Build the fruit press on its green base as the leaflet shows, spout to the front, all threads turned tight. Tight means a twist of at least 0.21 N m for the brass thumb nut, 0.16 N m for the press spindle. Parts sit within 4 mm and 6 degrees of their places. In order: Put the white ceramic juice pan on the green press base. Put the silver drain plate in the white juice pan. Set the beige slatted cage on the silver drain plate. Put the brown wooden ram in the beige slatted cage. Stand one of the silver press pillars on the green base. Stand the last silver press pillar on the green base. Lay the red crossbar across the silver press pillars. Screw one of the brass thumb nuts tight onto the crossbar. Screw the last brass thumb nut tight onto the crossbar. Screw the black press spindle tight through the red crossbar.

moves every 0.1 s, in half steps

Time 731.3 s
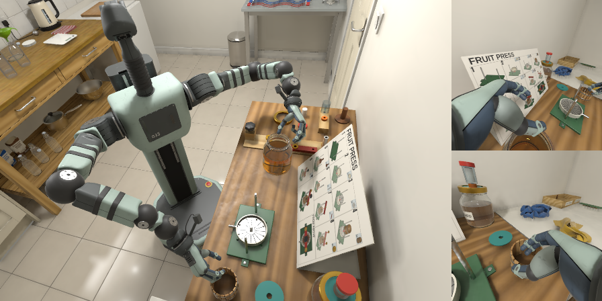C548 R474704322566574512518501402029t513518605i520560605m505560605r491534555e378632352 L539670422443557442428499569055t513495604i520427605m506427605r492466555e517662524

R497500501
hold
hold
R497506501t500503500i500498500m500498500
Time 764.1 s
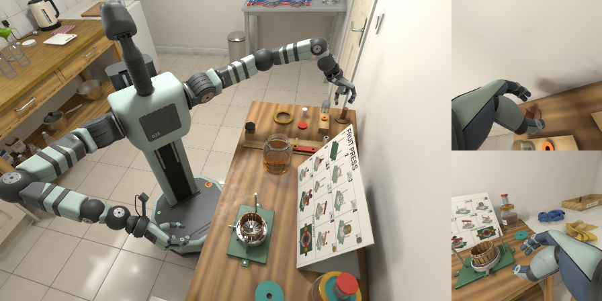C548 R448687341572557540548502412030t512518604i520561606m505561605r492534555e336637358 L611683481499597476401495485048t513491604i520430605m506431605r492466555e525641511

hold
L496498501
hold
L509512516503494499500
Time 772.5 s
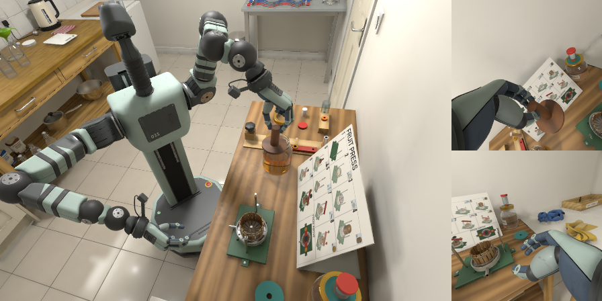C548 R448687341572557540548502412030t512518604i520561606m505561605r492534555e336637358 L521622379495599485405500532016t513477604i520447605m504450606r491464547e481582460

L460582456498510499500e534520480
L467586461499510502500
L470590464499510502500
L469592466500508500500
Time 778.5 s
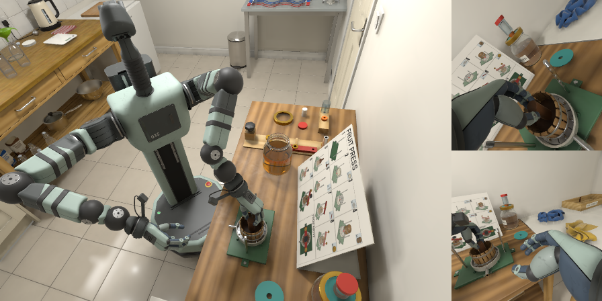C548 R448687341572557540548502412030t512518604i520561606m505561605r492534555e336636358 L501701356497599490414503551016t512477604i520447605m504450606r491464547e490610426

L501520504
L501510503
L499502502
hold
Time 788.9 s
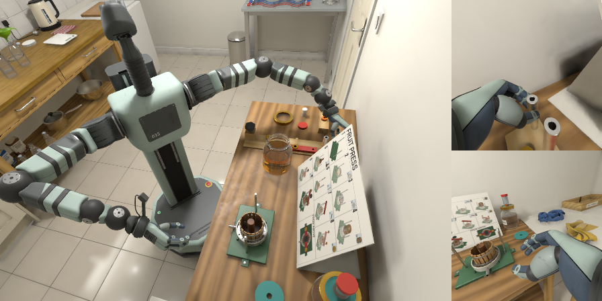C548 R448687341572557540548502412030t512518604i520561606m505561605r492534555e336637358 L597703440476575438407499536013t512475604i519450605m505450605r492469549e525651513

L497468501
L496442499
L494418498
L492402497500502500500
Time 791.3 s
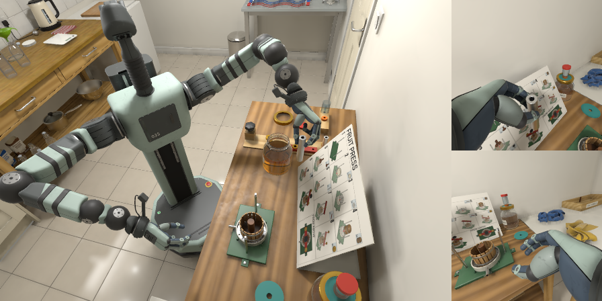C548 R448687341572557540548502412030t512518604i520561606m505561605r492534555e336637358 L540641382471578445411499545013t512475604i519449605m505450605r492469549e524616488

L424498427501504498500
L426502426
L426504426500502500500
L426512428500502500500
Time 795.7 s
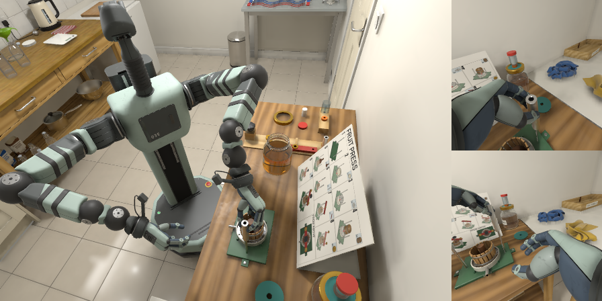C548 R448687341572557540548502412030t512518604i520561606m505561605r492534555e335637358 L496673337467577446414498551012t513475604i519449605m505450605r492469549e511617439

hold
L497508501
L498520499
L498538499
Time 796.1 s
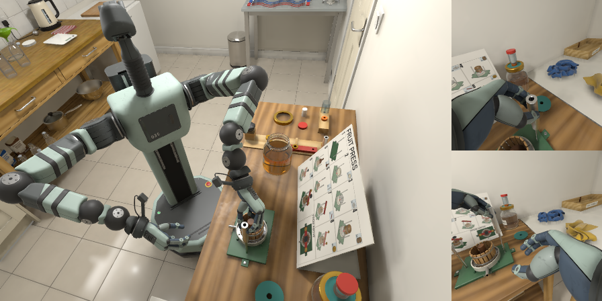C548 R448687341572557540548501412030t512518604i520561606m505561605r492534555e335637358 L496676337467577446414499551012t513475604i519449605m505450605r492469549e511618438

L499552502
L501562504e511540487
L501562503498500499500
L501558503
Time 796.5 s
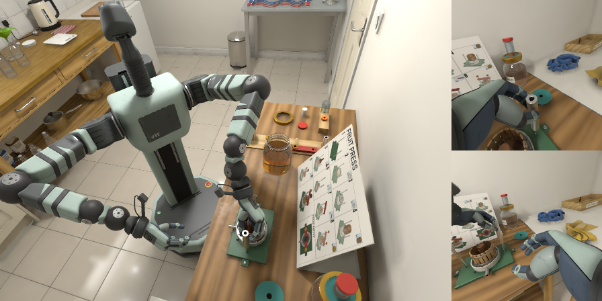C548 R448687341572557540548502412030t512518604i520561606m505561605r492534555e335637358 L496690337467577446414499551012t513475604i519450605m505450605r492469549e513625436

L501556503
L499550502
L499542502
L501532503
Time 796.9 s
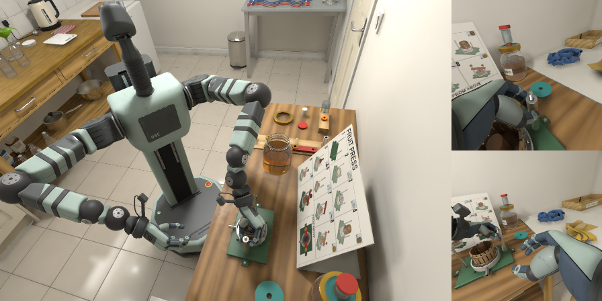C548 R448687341572557540548502412030t512518604i520561606m505561605r492534555e335637358 L496700337467577445414499551012t513475604i519450605m505450605r492469549e513631434

L501524503
hold
hold
hold
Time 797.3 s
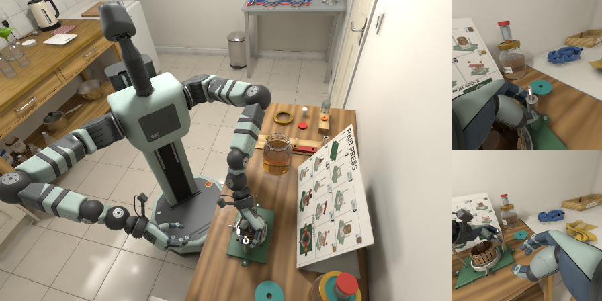C548 R448687341572557540548501412030t512518604i520561606m505561605r492534555e335637358 L496703337467577445414499551012t513475604i519450605m505450605r492469549e513633433

Lt501484495i499507497m500508496
Lt500495499i500502499m500503499
L500498500t500501500i500499500m500499500
L501496503
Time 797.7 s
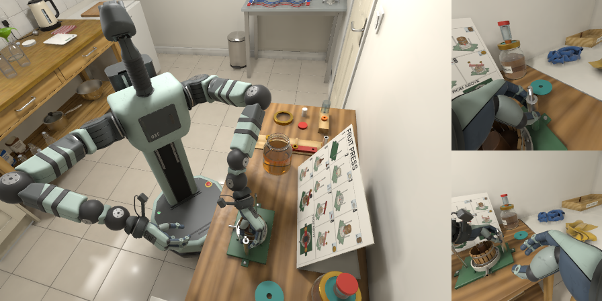C548 R448687341572557540548502412030t512518604i520561606m505561605r492534555e335637358 L496703337467577446414499551016t513478605i519449605m505450605r492469549e513633433

L506492513i500499500m500499500
L513486524t500500499i500499500m500499500
L524476540t500502500i500497500m500497500
L533466556t500506500i500493500m500491500r500499502
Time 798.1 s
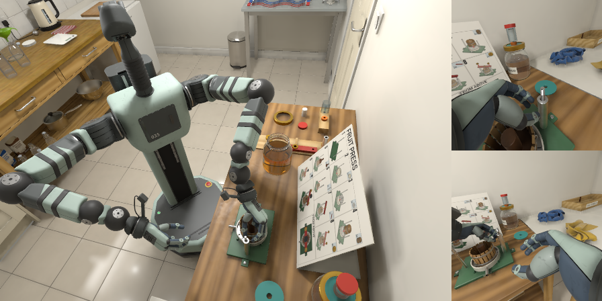C548 R448687341572557540548502412030t512518604i520561606m505561605r492534555e335637358 L500699343467577445414499551019t513478604i519446605m505447605r492469549e516630438

L540450563497494501500t500509500i500490500m500488500r500499504
L543438564496490501500t500510500i500488500m500487500e529474569
L544430562496486501500t500511500i500488500m500488500r500499504e524474570
L547428561496486501500
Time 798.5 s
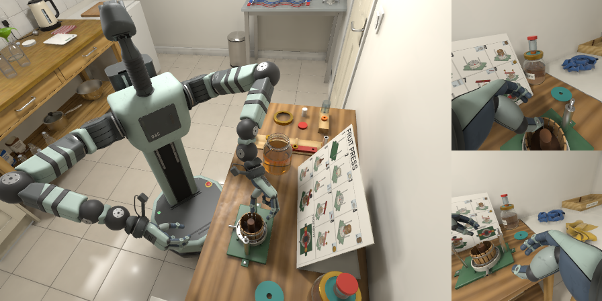C548 R448687341572557540548501412030t512518604i520561606m505561605r492534555e335637358 L510685356471575440410500544045t513490604i519432605m505432605r492467554e523624453

L550432564493486502500t500504500r500499502
L554442570493484502500
L558454575494484500500m500499500
L562468579496484501500
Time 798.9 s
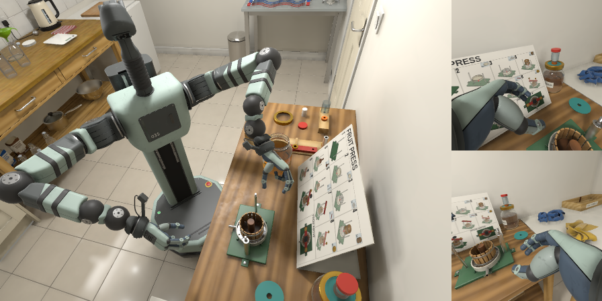C548 R448687341572557540548501412030t512518604i520561606m505561605r492534555e336636358 L522674371478572434406502533050t513492604i519430605m505429605r492467555e526621472

L565482582495484502500
L565490582493484502500
L567496582494486500500
L565500582496486501500
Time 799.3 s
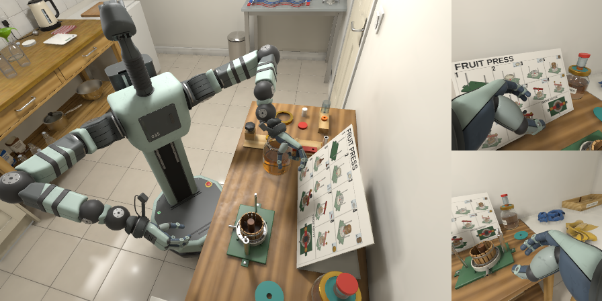C548 R448687341572557540548501412030t512518604i520561606m505561605r492534555e336636358 L538672389486568429402502522050t513492604i519430605m505429605r492467556e528629493

L564502584496484501500
L564500584494484500500
L565500582494486500500
L565500582496486501500
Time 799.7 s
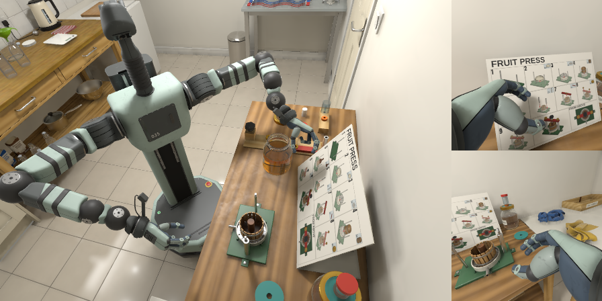C548 R448687341572557540548501412030t512518604i520561606m505561605r492534555e336636358 L552672407494565425401502510050t513492604i519430605m505429605r492467556e526645511

L565502582496484501500
L563508581493484502500
L563516579493484502500e466560543
L562522579494486500500
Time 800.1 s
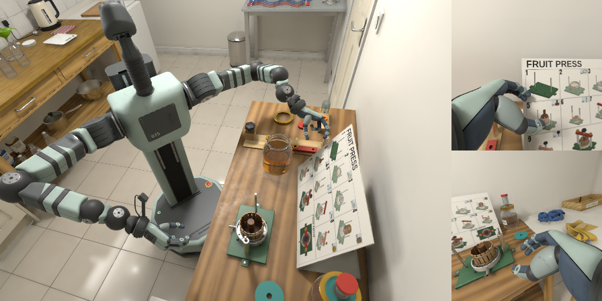C548 R448687341572557540548502412030t512518604i520561606m505561605r492534555e336636358 L566674422501562421400501500050t513492604i519430605m505429605r492467556e519660522

L560534576496486501500
L557542573494484500500
L552546565494486500500
L542546555496488501500
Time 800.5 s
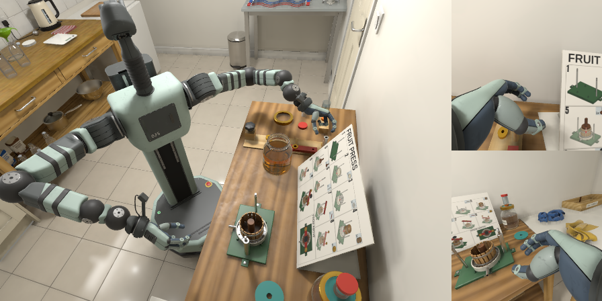C548 R448687341572557540548502412030t512518604i520561606m505561605r492534555e336636358 L580684439510558419401500488050t513492604i519430605m505429605r492467556e511671528

L529540540498490499500
L516532522498494499500
L507524511
L501516504
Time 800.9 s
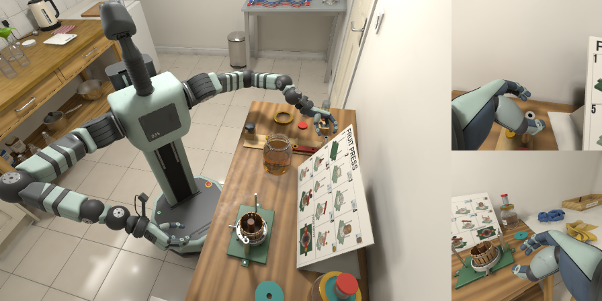C548 R448687341572557540548502412030t512518604i520561606m505561605r492534555e336636358 L584691444513558419401500484050t513492604i519430605m505429605r492467556e507674530

L499510502
L497506501
L497504501
hold
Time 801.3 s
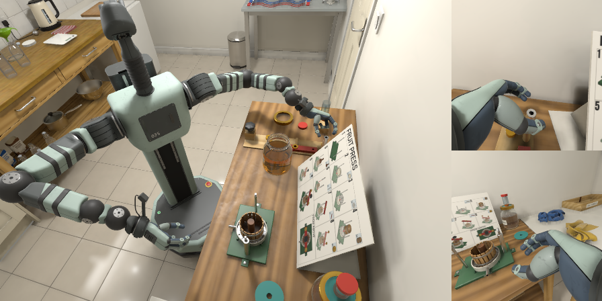C548 R448687341572557540548502412030t512518604i520561606m505561605r492534555e336636358 L584692444513558419401500484050t513492604i519430605m505429605r492467556e507675530

hold
hold
hold
hold
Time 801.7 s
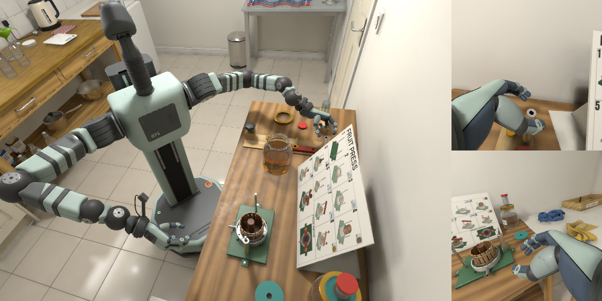C548 R448687341572557540548502412030t512518604i520561606m505561605r492534555e336636358 L584693444513558419401500484050t513492604i519430605m505429605r492467556e507675530

L496498499
L494498498
L496498499
hold
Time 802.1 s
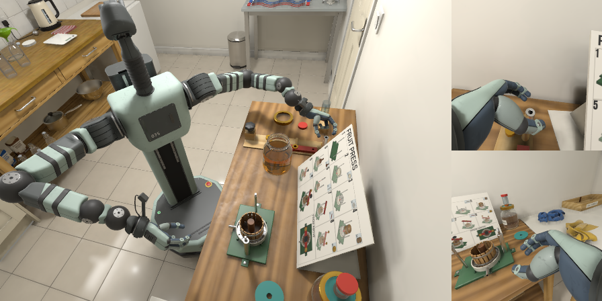C548 R448687341572557540548502412030t512518604i520561606m505561605r492534555e336636358 L584693443513558419401500484050t513492604i519430605m505429605r492467556e507675530

hold
L499506502t500497500i501502500m500502500
L501516503502498501500t500494500i501506500m500505500
L499522502m500505500
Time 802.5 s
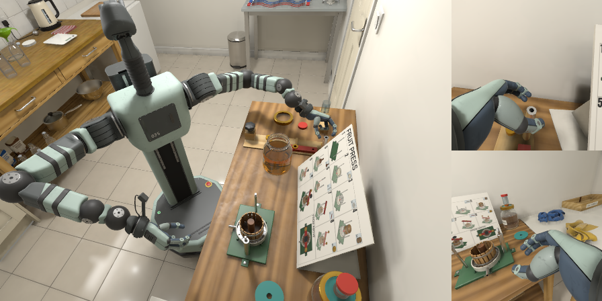C548 R448687341572557540548501412030t512518604i520561606m505561605r492534555e336636358 L584694443513558420401500484046t513490604i520432605m505431605r492467556e507675530

L498524499t500495500i500505500m500505500
L498528499t500496500i500505500m500505500
L497528501t500496500m500505500e494514498
L497524501t500496500i500504500m500505500
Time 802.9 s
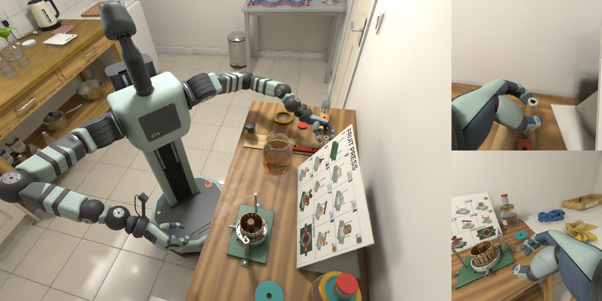C548 R448687341572557540548502412030t512518604i520561606m505561605r492534555e336636358 L584701443513558420401500483033t513484604i520439605m505438605r492467556e506677530

L497518501t500496500i500504500m500505500
L497510501t500496500i500504500m500505500
Lt500496500i500504500m500505500
Lt500496500i500504500m500505500
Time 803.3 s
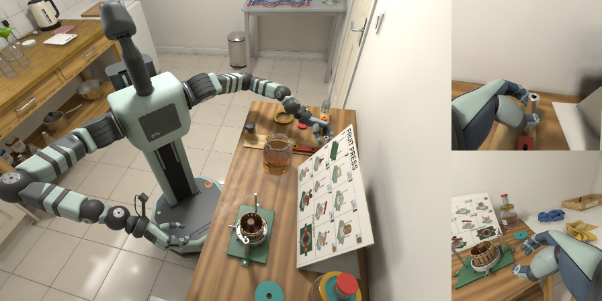C548 R448687341572557540548502412030t512518604i520561606m505561605r492534555e336636358 L584704443514558420401500483023t513480604i520444605m505444605r492467556e505678530

Lt500496500i500504500m500505500
Lt500496500i500504500m500506500
Lt500496500i500504500m500506499
Lt500501500i500504500m500500499
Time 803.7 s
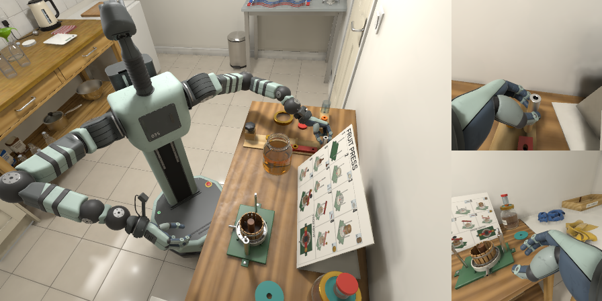C548 R448687341572557540548501412030t512518604i520561606m505561605r492534555e336636358 L584703443514558420401500483016t513477605i520448605m505448606r492467556e505678530

Li500504500
Lt500497499i499500500m500502499
Lt501488497i499502499m500506498r500499499
Lt501480495i498506498m500509497r500500498
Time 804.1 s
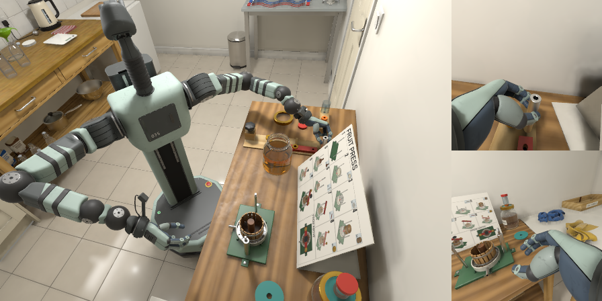C548 R448687341572557540548502412030t512518604i520561606m505561605r492534555e336636358 L584704443513558420401500483015t513476604i520449605m505449605r492466555e505678530

Lt502477492i498510496m499511495r500500497
Lt502479493
Li498511496m499512495r500500498
Li499511496r500500498
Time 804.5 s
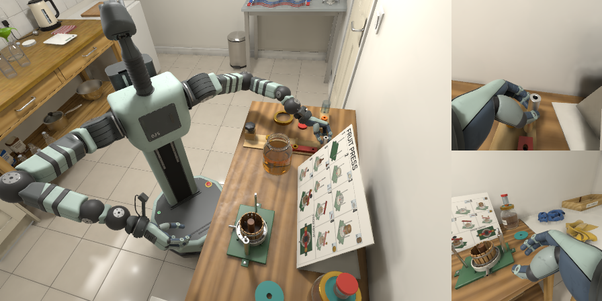C548 R448687341572557540548502412030t512518604i520561606m505561605r492534555e336636358 L584703443514558420401500483013t513475604i519449605m505449605r492466552e505678530

Lr500500498
hold
Lr500500498
hold
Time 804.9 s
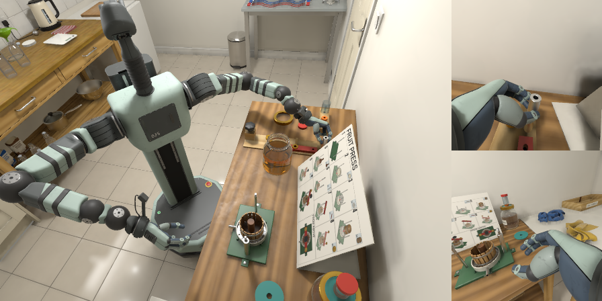C548 R448687341572557540548502412030t512518604i520561606m505561605r492534555e336636358 L584704443514558420401500483013t513475604i520450605m505450605r492466550e505678530

Lr500502499
hold
hold
hold
